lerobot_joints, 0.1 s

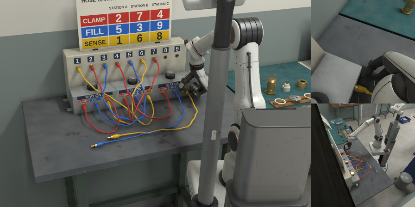R joints -15 13 110 -27 48 95, 633 148 29, 19 52 -83, 27 -84 -47, 3, tips 22 50 153, 31 86 157, 9 64 89, -14 61 80, -31 59 72. Torso joints 451. Base. Camera -1064 387 926, 87 -5 -49, -5 -100 2
{"j1.pos": -14.7, "j2.pos": 13.3, "j3.pos": 109.9, "j4.pos": -27.3, "j5.pos": 48.1, "j6.pos": 94.8, "grip.pos": 2, "thumb_x.pos": 22.1, "thumb_y.pos": 50.2, "thumb_z.pos": 153.0, "index_x.pos": 31.4, "index_y.pos": 85.5, "index_z.pos": 157.1, "middle_x.pos": 9.3, "middle_y.pos": 63.8, "middle_z.pos": 89.1, "ring_x.pos": -14.1, "ring_y.pos": 60.5, "ring_z.pos": 79.8, "little_x.pos": -31.1, "little_y.pos": 59.4, "little_z.pos": 72.4, "t1.pos": 450.7, "forward.pos": 0.0, "left.pos": 0.0, "turn_left.pos": 0.0}

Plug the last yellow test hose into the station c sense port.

{"j1.pos": -14.7, "j2.pos": 13.4, "j3.pos": 110.0, "j4.pos": -27.3, "j5.pos": 48.1, "j6.pos": 94.8, "grip.pos": 5, "thumb_x.pos": 22.6, "thumb_y.pos": 47.4, "thumb_z.pos": 153.1, "index_x.pos": 31.3, "index_y.pos": 87.8, "index_z.pos": 157.1, "middle_x.pos": 9.3, "middle_y.pos": 63.3, "middle_z.pos": 91.6, "ring_x.pos": -14.1, "ring_y.pos": 60.5, "ring_z.pos": 80.8, "little_x.pos": -31.1, "little_y.pos": 59.4, "little_z.pos": 73.4, "t1.pos": 450.7, "forward.pos": 0.0, "left.pos": 0.0, "turn_left.pos": 0.0}
